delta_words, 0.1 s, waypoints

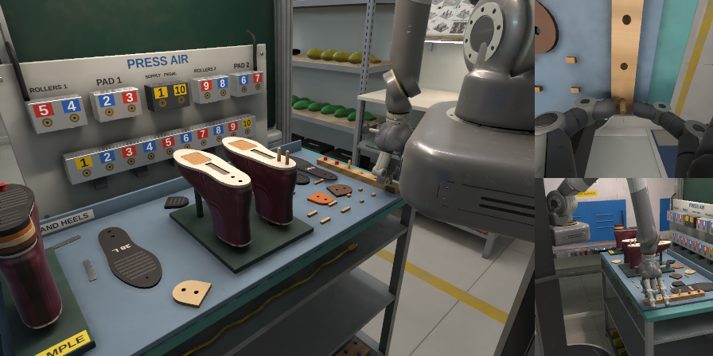R 353 435 902, 5 100 3, 76 -6 65, 20, tips 0 -23 158, 30 125 157, 0 20 160, -30 125 157. Base. Camera 479, -1 42 91, 100 2 0

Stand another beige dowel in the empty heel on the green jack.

R right 0 tipaway 0 close 5t500504500i500500500m500496500r500500499 B500500500
